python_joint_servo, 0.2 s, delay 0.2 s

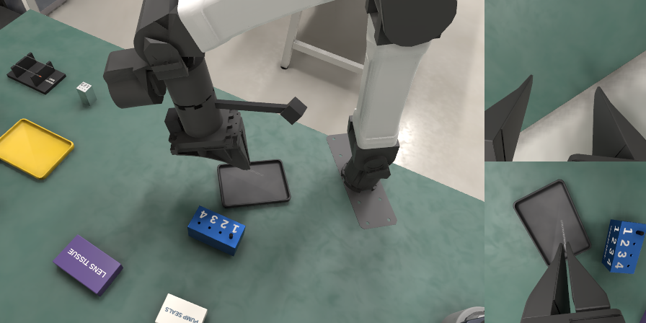R joints -11 13 104 78 81 3, 281 -312 930, -23 20 -95, 28 95 14, 5. L joints 11 26 73 83 87 12, 387 218 967, -5 -4 -100, -1 100 -4, 75. Camera 382 -18 1409, -17 -52 -84, -98 19 8
right.servo_j([-0.187, 0.233, 1.822, 1.356, 1.412, 0.059])
right.gripper.move(0.005)
left.servo_j([0.195, 0.462, 1.279, 1.441, 1.526, 0.205])
left.gripper.move(0.075)

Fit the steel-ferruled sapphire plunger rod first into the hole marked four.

right.servo_j([-0.105, -0.046, 1.939, 1.174, 1.344, -0.125])
right.gripper.move(0.000)
